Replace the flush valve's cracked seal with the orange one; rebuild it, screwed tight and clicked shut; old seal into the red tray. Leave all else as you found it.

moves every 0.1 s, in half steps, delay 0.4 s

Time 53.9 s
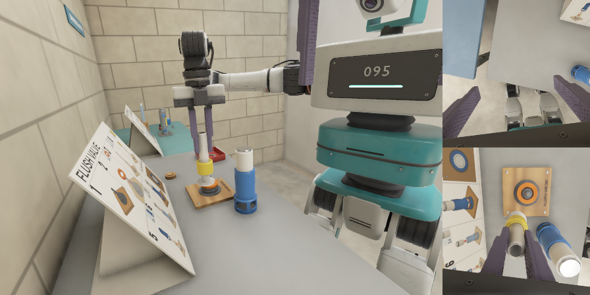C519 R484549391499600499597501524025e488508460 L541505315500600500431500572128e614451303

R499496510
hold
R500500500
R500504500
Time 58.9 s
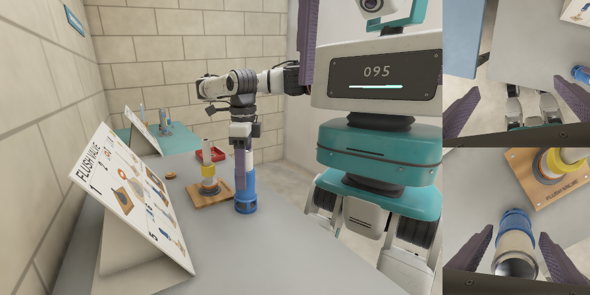C519 R512574385500600500528500596080e486513455 L541505315500600500431500572128e614451303

hold
hold
hold
hold
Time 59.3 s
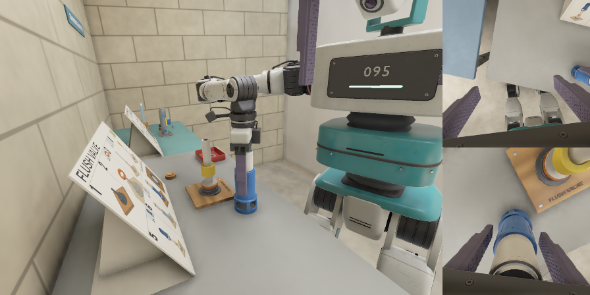C519 R512576384500600500526500597080e486514455 L541505315500600500431500572128e614451303

R500500500502500499493
hold
R500500500500500500504
hold
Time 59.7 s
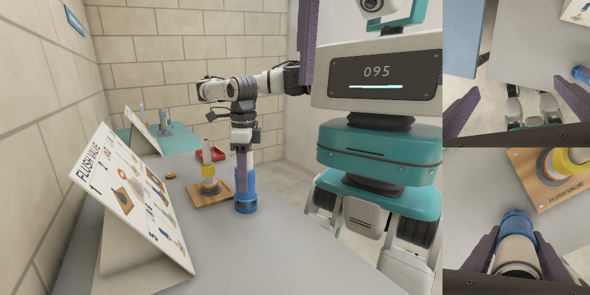C519 R512577384500600500526500597056e486514455 L541505315500600500431500572128e614451303

hold
hold
hold
hold
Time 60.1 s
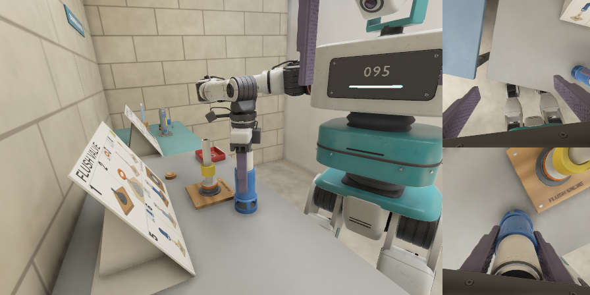C519 R512577384500600500526500597057e486514455 L541505315500600500431500572128e614451303

hold
R500474500500490500500
R499446498500480500500
R500426500500472500500e496464493
R498416501500468500500e497462492
R495412503500466500500
R491416508502466499500
R484422513502466499500
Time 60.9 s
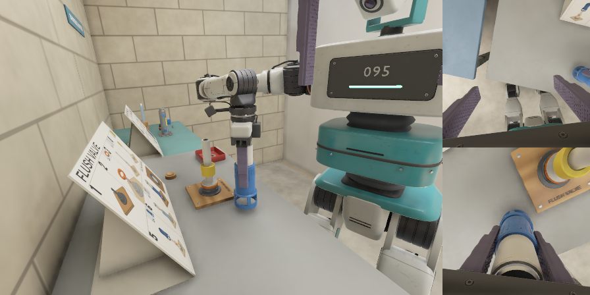C519 R511571384500600500518500598057e486512455 L541505315500600500431500572128e614451303

R479426516500464500500e505468511
R474432522500464500500e509466521
R468436528500466500500e512468526
R461442532502466499500e514470529
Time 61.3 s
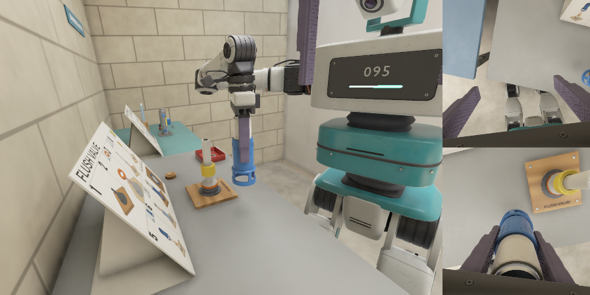C519 R510552385500600500493500600057e486505454 L541505315500600500431500572128e614451303

R455446537501466502500e516472532
R451452542501466502500e517478534
R446456545501466502500e522476541
R442462547500466500500e528468544
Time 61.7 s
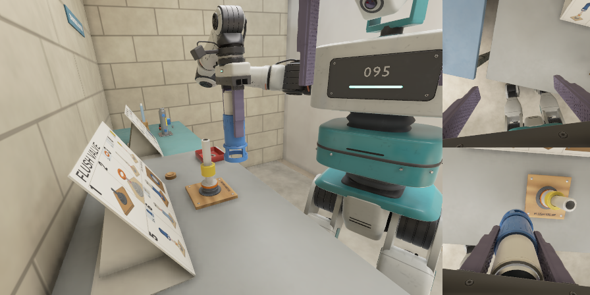C519 R505537390500600499466501594057e487498458 L541505315500600500431500572128e614451303

R444472546500468500500e529470541
R458494535501470502500e519490528
R474512522502474503500
R487512509501484502500
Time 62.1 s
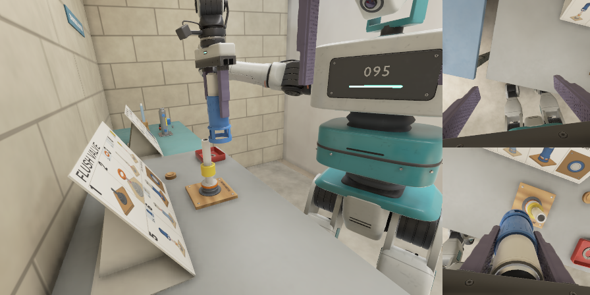C519 R494526399501600500443500582057e492492466 L541505315500600500431500572128e614451303

hold
hold
hold
R502524499
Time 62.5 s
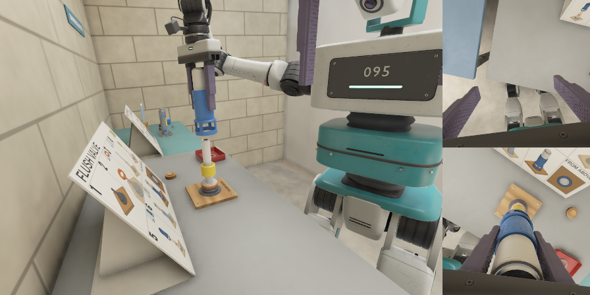C519 R484524406500600500426500567057e496490473 L541505315500600500431500572128e614451303

R502550499
R500574500
R500590500
R502596499
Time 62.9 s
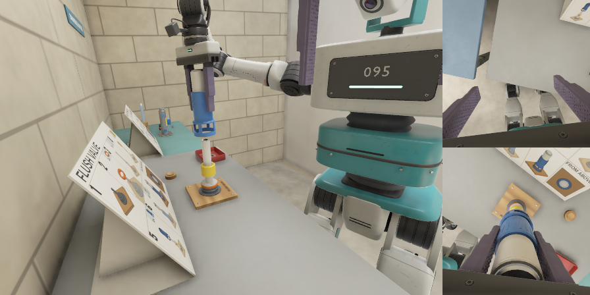C519 R484525406500600500425500566057e496490473 L541505315500600500431500572128e614451303

R502594499
R500578500
R500562500
R500554500
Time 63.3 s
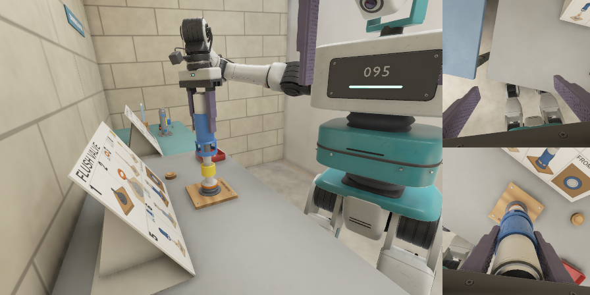C519 R484543406501600500425500566057e497496476 L541505315500600500431500572128e614451303

R500552500
R500546500
R500540500
R500532500
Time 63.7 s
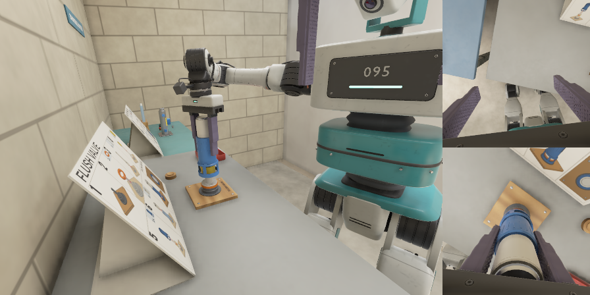C519 R484559406501600500425500566057e498502479 L541505315500600500431500572128e614451303

R500522500
R500510500
hold
hold
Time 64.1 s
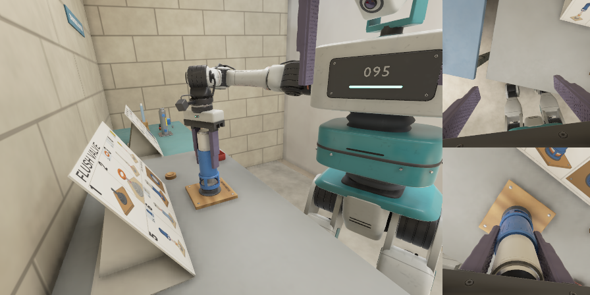C519 R484569406501600500425500566057e498504480 L541505315500600500431500572128e614451303

R500502500500546500490
R500504500500592500500e503496501
R500504500500608500500
R500504500500610500500
R500504500501612502500
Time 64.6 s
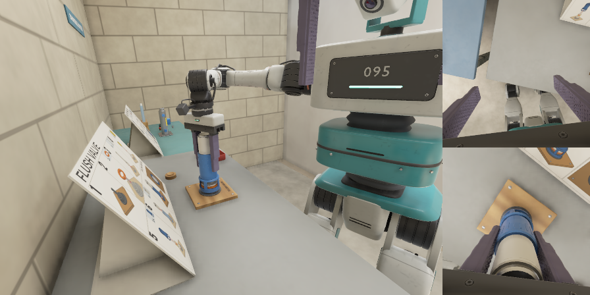C519 R484571406500600500425500566057e498504480 L541505315500600500431500572128e614451303

R500504500501612502500
R500504500501610502500
R500504500501610502500
R500504500501610502500e502496499
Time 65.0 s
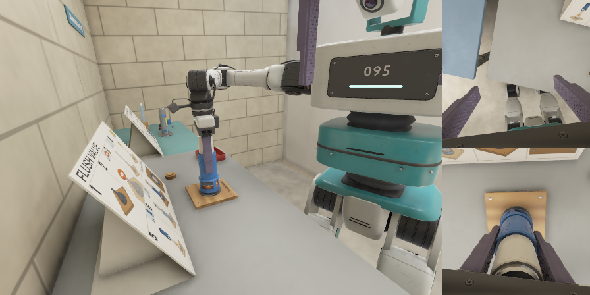C519 R484571406501600500489500599056e498504480 L541505315500600500431500572128e614451303

R502504499501610502500
R502504499502610499500
R502504499502610499500
R503504501502610499500
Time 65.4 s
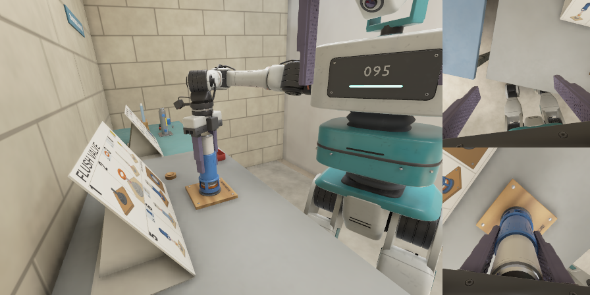C519 R484571406500600499567500574056e499505481 L541505315500600500431500572128e614451303

R502504499502610499500
R502504499502610499500
R502504499502610499500e501494497
R502504499502610499500
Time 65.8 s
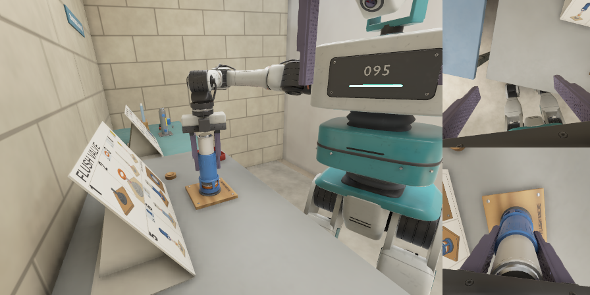C519 R484571407500600499600500501056e499504481 L541505315500600500431500572128e614451303

R502504499502612499500
R502504499502612499500
R502504499499610498500
R502504499499610498500
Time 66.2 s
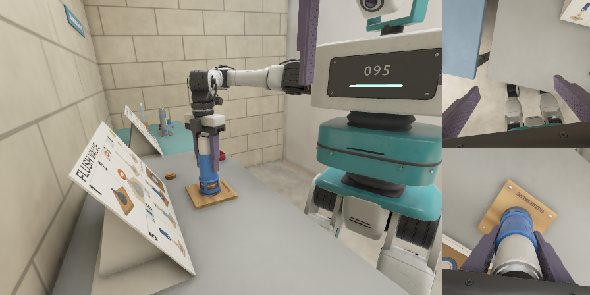C519 R484571407499600500568500427056e499504481 L541505315500600500431500572128e614451303

R502504499499610498500
R502504499499610498500
R502504499499602498512e500494500 Le500502500
R502504499499564498500
